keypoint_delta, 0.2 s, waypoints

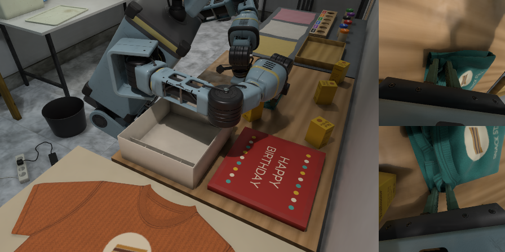R 341 651 946, 16 93 34, 47 -37 80, 17. L 226 651 1016, 21 93 31, 47 -37 80, 17. Base. Camera 683, 0 64 77, 100 0 0

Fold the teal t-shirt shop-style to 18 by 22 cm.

R501497503490504479492511481 L501496503494509486488505477 B500500500
